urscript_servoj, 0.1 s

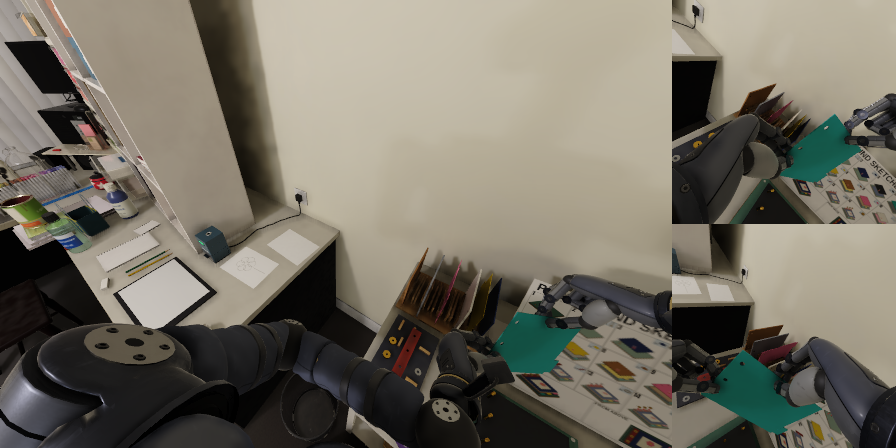R joints 109 68 -112 115 98 -42 15, 498 -204 342, -9 23 -97, 84 54 5, 0, tips 15 38 124, 25 52 126, 7 53 125, -10 43 55, -22 42 51. L joints 33 4 -81 119 -27 -95 150, 420 -136 276, 54 -74 -39, -74 -65 20, 0, tips 15 -41 124, 24 -53 125, 4 -52 126, -10 -40 60, -21 -40 54. Torso joints 797. Base. Camera 125 41 739, 67 37 -64, 48 -88 0
servoj([1.9004, 1.1839, -1.9486, 2.0111, 1.7161, -0.7246, 0.2679]) # right
rq_move(255) # right
set_thumb([0.015, 0.038, 0.124]) # right
set_index([0.025, 0.052, 0.126]) # right
set_middle([0.007, 0.053, 0.125]) # right
set_ring([-0.010, 0.043, 0.055]) # right
set_little([-0.022, 0.042, 0.051]) # right
servoj([0.5748, 0.0757, -1.4066, 2.0728, -0.4702, -1.6638, 2.6167]) # left
rq_move(255) # left
set_thumb([0.015, -0.041, 0.124]) # left
set_index([0.024, -0.053, 0.125]) # left
set_middle([0.004, -0.052, 0.126]) # left
set_ring([-0.010, -0.040, 0.060]) # left
set_little([-0.021, -0.040, 0.054]) # left
set_torso([0.797])
set_base([0.000, 0.000, 0.0000])

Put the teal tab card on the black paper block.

servoj([1.9001, 1.1837, -1.9487, 2.0109, 1.7161, -0.7238, 0.2677]) # right
rq_move(242) # right
set_thumb([0.015, 0.035, 0.124]) # right
set_index([0.025, 0.056, 0.126]) # right
set_middle([0.007, 0.056, 0.125]) # right
set_ring([-0.010, 0.044, 0.055]) # right
set_little([-0.021, 0.042, 0.051]) # right
servoj([0.5348, 0.0349, -1.3837, 2.0687, -0.4506, -1.6931, 2.6702]) # left
set_thumb([0.017, -0.059, 0.117]) # left
set_index([0.022, -0.047, 0.122]) # left
set_middle([0.005, -0.041, 0.121]) # left
set_ring([-0.010, -0.041, 0.058]) # left
set_little([-0.021, -0.040, 0.053]) # left
